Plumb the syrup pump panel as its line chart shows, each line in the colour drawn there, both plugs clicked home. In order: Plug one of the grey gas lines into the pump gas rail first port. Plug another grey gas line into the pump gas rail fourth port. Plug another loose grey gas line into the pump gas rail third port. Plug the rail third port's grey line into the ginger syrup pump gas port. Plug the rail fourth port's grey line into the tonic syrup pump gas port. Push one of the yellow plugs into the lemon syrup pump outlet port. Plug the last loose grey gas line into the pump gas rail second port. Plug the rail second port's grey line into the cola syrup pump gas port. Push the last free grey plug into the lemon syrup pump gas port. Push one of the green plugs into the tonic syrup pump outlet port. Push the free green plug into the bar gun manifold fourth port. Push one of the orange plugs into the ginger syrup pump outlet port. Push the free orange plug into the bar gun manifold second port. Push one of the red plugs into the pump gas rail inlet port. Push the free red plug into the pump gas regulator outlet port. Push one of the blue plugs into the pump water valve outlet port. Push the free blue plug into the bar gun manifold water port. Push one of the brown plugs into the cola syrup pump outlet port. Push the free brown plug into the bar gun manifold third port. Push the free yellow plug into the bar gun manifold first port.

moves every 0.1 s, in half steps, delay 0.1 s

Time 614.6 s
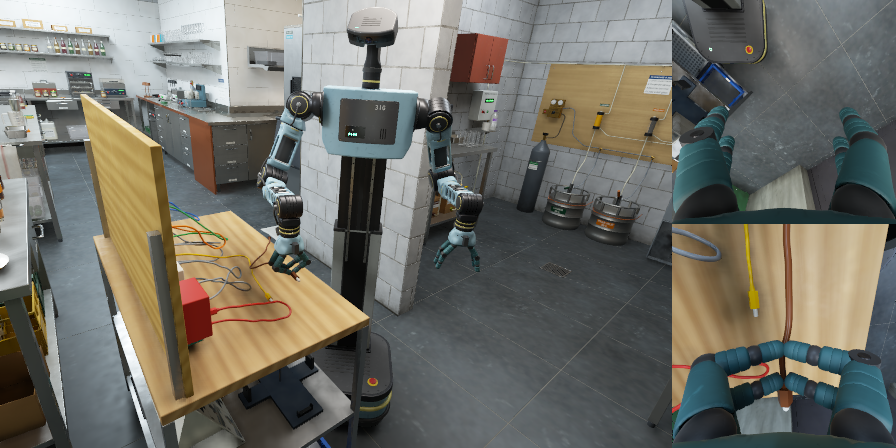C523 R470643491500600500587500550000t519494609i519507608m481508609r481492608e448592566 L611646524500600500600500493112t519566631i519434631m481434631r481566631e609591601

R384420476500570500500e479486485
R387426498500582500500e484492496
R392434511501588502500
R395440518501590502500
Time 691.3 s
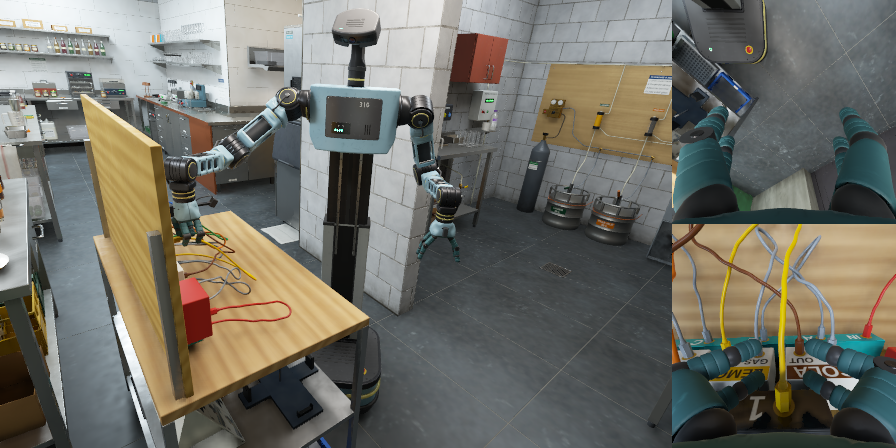C523 R399621490500600501560501420039t519472612i519527612m481528612r481472612e414568565 L599645540500600500600500493112t519566631i519434631m481434631r481566631e597590617

hold
hold
R501498502
R501496502
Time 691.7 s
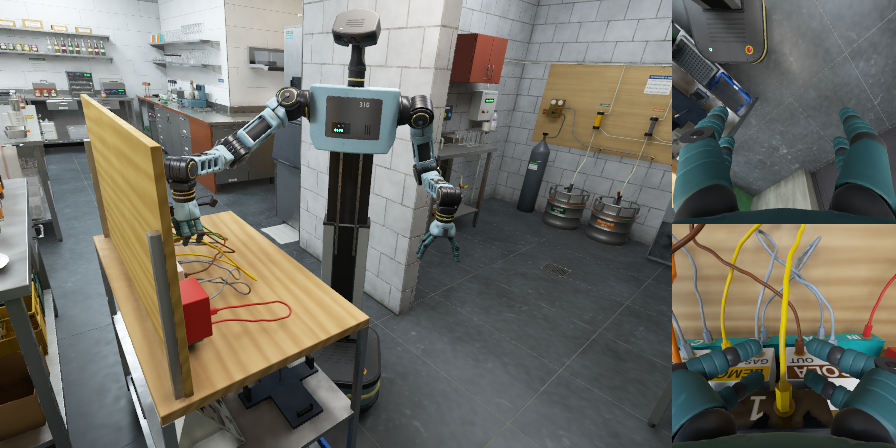C523 R399620490500600501560501420039t519472612i519528612m481528612r481472612e414568565 L599645540500600500600500494112t519566631i519434631m481434631r481566631e597590617

hold
R503494505
R505486505
R510472511
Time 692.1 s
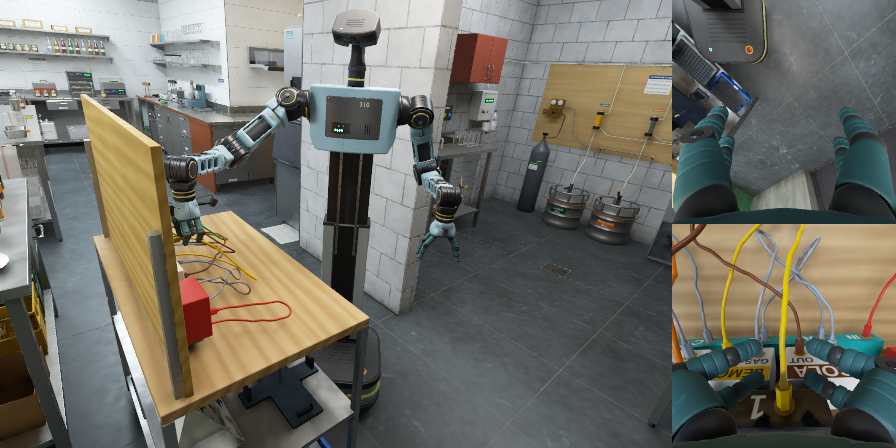C523 R399620490500600501560501420039t519472612i519528612m481528612r481472612e414568565 L599645540500600500600500493112t519566631i519434631m481434631r481566631e597590617

R527460523
R560454549
R590456571500500498500e478520565
R608460588e463504575
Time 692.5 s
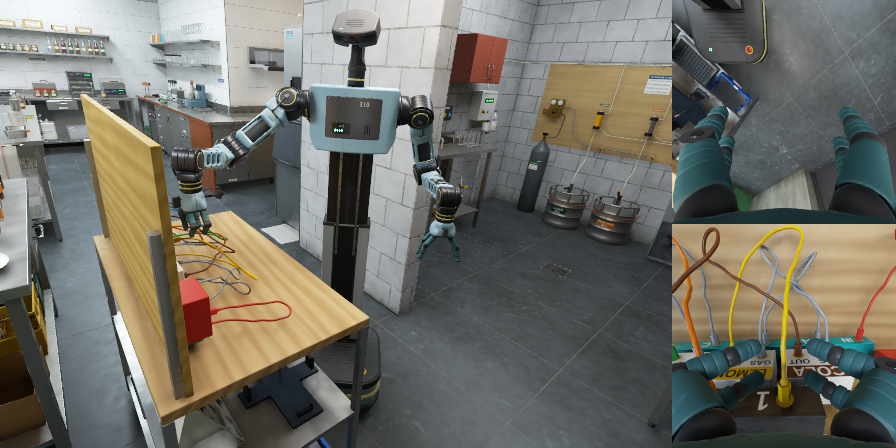C523 R405614495499600500560500420039t519472612i519528612m481528612r481472612e412569569 L599646540500600500600500493112t519566631i519434631m481434631r481566631e597590617

R619468597e448476572
R622474599e444456563
R617480596e457462549
R603482585e471468534
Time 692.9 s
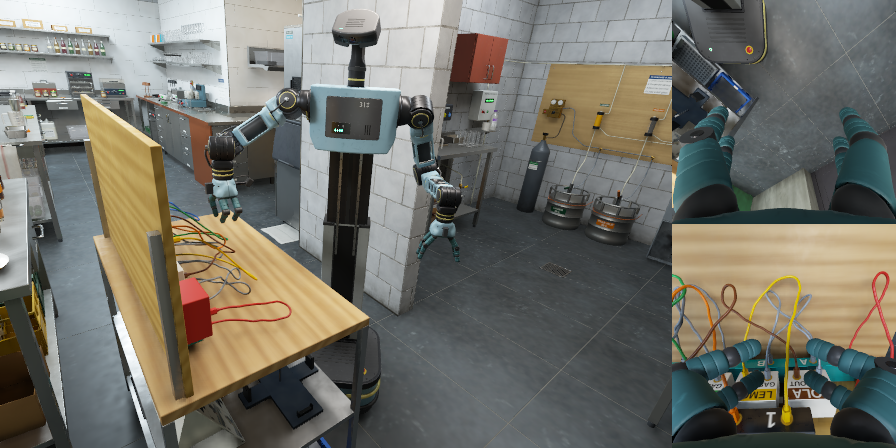C523 R424608510499600499559500420039t519472612i519528612m481528612r481472612e405568581 L599645540500600500600500494112t519566631i519434631m481434631r481566631e597590617

R584486570e478474522
R563488554e487482511
R544492537e492490506
R525494523
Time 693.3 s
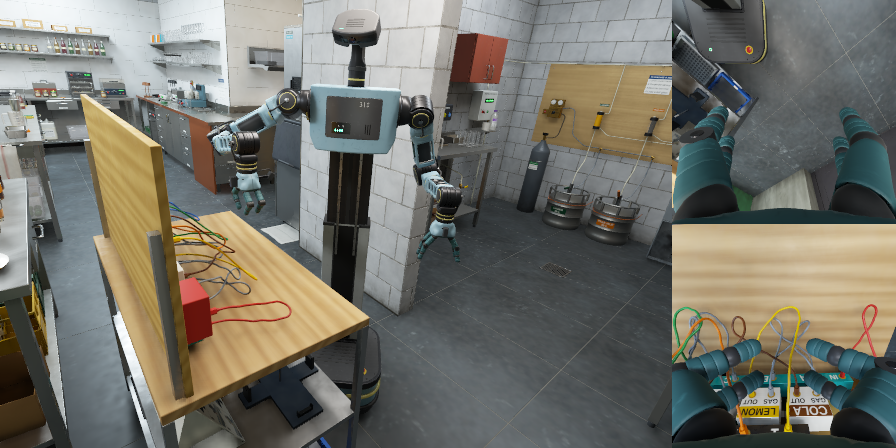C523 R437606521499600500560500420039t519472612i519528612m481528612r481472612e400563586 L599646540500600500600500493112t519566631i519434631m481434631r481566631e597590617

hold
hold
hold
R501500502
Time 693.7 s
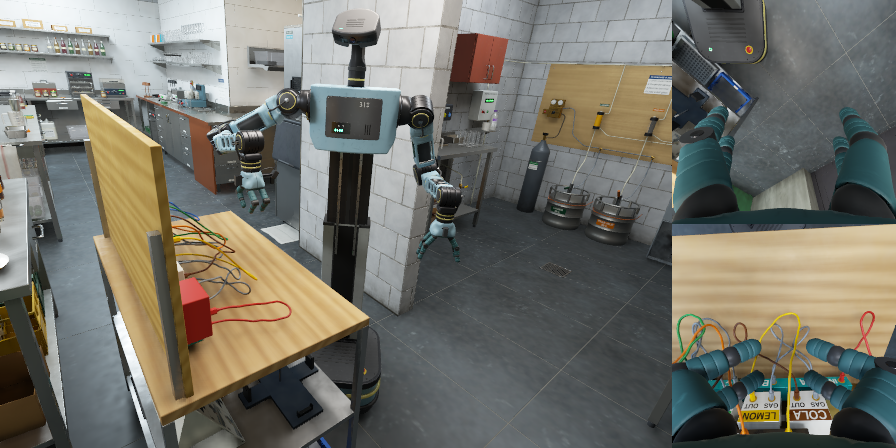C523 R439606522500600501560500420039t519472612i519528612m481528612r481472612e400562587 L599645540500600500600500493112t519566631i519434631m481434631r481566631e597590617

hold
hold
hold
hold
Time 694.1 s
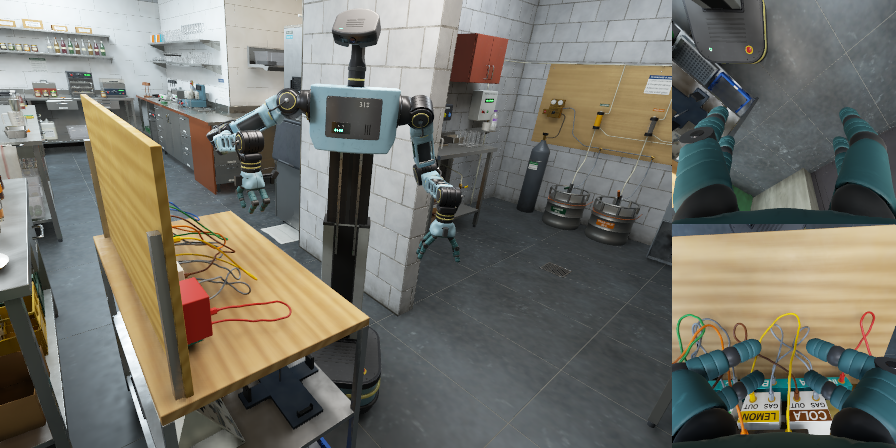C523 R439606522501600501560500420039t519472612i519528612m481528612r481472612e400562587 L599645540500600500600500493112t519566631i519434631m481434631r481566631e597590617

hold
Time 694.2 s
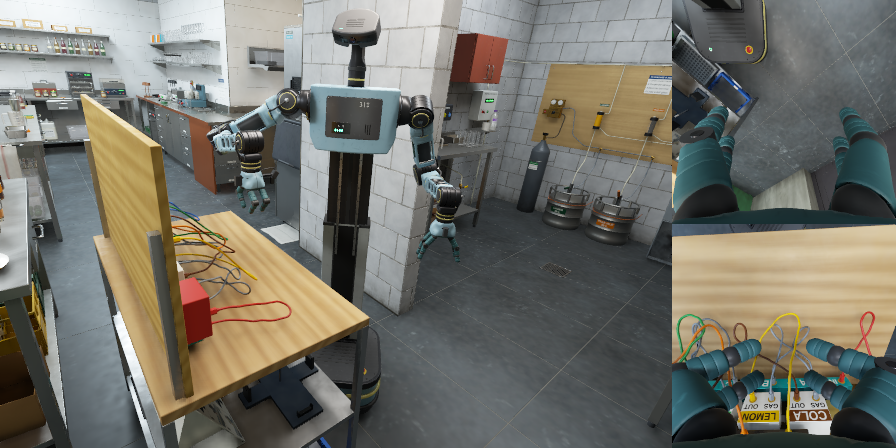C523 R439606522501600501560500420039t519472612i519528612m481528612r481472612e400562587 L599645540500600500600500493112t519566631i519434631m481434631r481566631e597590617

hold
hold
R501498502
done
